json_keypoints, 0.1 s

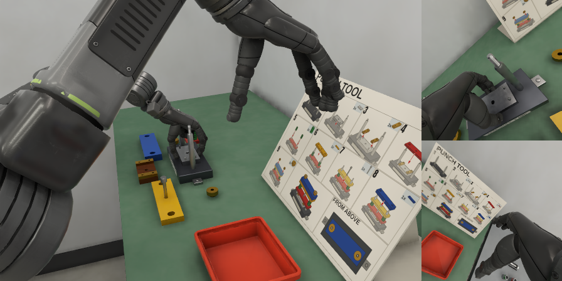R 614 -248 327, 0 0 -100, 100 0 0, 96, tips 15 -12 123, 21 106 124, 4 106 125, -13 107 122, -28 104 102. L 583 267 40, 0 0 -100, -100 1 0, 49, tips 15 -14 125, 24 -78 126, 6 -77 126, -10 -42 56, -22 -42 51. Base. Camera 420 -660 483, 22 89 -40, 96 -27 -7
{"right": {"points": [614.7, -248.5, 447.4, 556.3, -248.4, 327.6, 672.3, -248.5, 327.2], "thumb": [15.0, -12.0, 123.1], "index": [21.1, 105.7, 124.2], "middle": [4.0, 106.3, 125.3], "ring": [-12.5, 106.7, 121.6], "little": [-28.1, 104.4, 102.2]}, "left": {"points": [583.3, 266.6, 159.9, 548.5, 267.1, 40.1, 617.2, 266.2, 39.8], "thumb": [14.6, -13.7, 124.6], "index": [24.0, -77.5, 125.6], "middle": [6.4, -77.3, 125.9], "ring": [-9.9, -42.0, 56.2], "little": [-21.7, -41.8, 51.1]}, "base": [0.0, 0.0, 0.000]}

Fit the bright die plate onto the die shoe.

{"right": {"points": [614.5, -248.2, 447.6, 556.2, -248.3, 327.8, 672.2, -248.3, 327.5]}, "left": {"points": [583.0, 266.5, 166.7, 545.6, 266.9, 46.8, 619.4, 266.0, 46.6], "thumb": [14.6, -9.6, 124.7], "index": [24.0, -82.5, 125.6], "middle": [6.5, -82.3, 125.9], "ring": [-10.0, -41.6, 58.2], "little": [-21.6, -40.8, 52.0]}, "base": [0.0, 0.1, 0.000]}
